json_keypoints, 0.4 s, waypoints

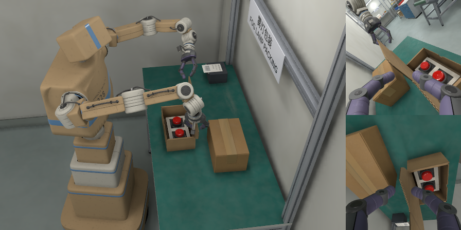R 560 -148 1038, 7 38 -92, -99 12 -2, 26, tips 0 -22 146, 0 21 147. L 497 179 1079, 3 -93 -37, -79 20 -57, 29, tips 0 23 146, 0 -22 147. Base. Camera 576 -1431 2340, -7 72 -69, 100 9 -1
{"right": {"points": [552.0, -193.6, 1148.3, 582.6, -150.3, 1038.2, 537.1, -144.8, 1037.3], "thumb": [0.0, -21.6, 145.8], "index": [0.0, 20.8, 146.6]}, "left": {"points": [494.2, 291.0, 1122.6, 477.8, 184.4, 1064.4, 516.7, 174.3, 1092.7], "thumb": [0.0, 23.2, 146.0], "index": [0.0, -22.5, 146.8]}, "base": [0.0, 0.0, 0.000]}

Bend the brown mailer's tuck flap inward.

{"right": {"points": [552.4, -193.6, 1148.6, 583.0, -150.2, 1038.6, 537.5, -144.6, 1037.7], "thumb": [0.0, -21.1, 145.7], "index": [0.0, 21.3, 146.7]}, "left": {"points": [495.2, 286.9, 1121.8, 478.9, 180.3, 1063.7, 517.8, 170.3, 1092.0], "thumb": [0.0, 23.5, 145.9], "index": [0.0, -22.5, 146.9]}, "base": [-0.1, 0.1, 0.000]}
